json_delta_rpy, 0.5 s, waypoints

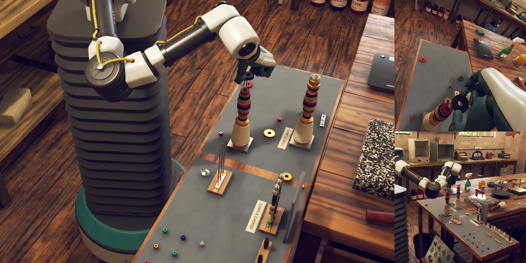R 413 -335 1116, -12 12 -99, 68 73 0, 16, tips 17 24 106, 17 66 108, 7 44 67, -10 41 60, -21 40 54. Base. Camera 332 -1408 1895, -4 74 -67, 100 6 1

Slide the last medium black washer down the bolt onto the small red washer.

{"arm": {"position": {"x": -4.4, "y": 6.6, "z": -16.1}, "rotation": {"roll": 0.1, "pitch": 0.0, "yaw": 0.0}, "grip": 0.13, "thumb": {"thumb_x": -0.3, "thumb_y": 1.1, "thumb_z": -0.8}, "index": {"index_x": 0.0, "index_y": -3.5, "index_z": -1.4}, "middle": {"middle_x": 0.0, "middle_y": 0.0, "middle_z": 0.1}, "ring": {"ring_x": -0.1, "ring_y": 0.0, "ring_z": 0.0}, "little": {"little_x": 0.7, "little_y": 0.8, "little_z": -0.8}}, "base": {"forward": -0.1, "left": 0.0, "turn_left": 0.0}}
